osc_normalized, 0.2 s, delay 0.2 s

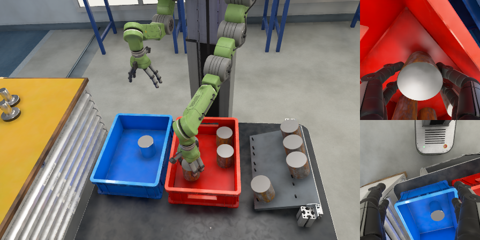R 348 -179 1006, -1 0 -100, 0 100 0, 126, tips 18 -74 147, 18 74 147, -18 74 147, -18 -74 147. L 629 159 835, -2 0 -100, -48 -88 1, 58, tips 19 37 146, 18 -37 146, -18 -38 146, -18 38 147. Base. Camera 1189 454 1798, -60 -34 -73, -40 91 -10

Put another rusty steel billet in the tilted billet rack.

[-0.002, -0.001, 0.000, 0.000, 0.000, 0.000, -1.00, 0.000, 0.000, 0.000, 0.000, 0.000, 0.000, 0.000, 0.000, 0.000, 0.000, 0.000, 0.000, -0.005, 0.000, 0.328, 0.035, -0.009, 0.087, 0.31, 0.000, 0.000, 0.000, 0.000, 0.000, 0.000, 0.000, 0.000, 0.000, 0.000, 0.000, 0.000, 0.000, 0.000, 0.000]
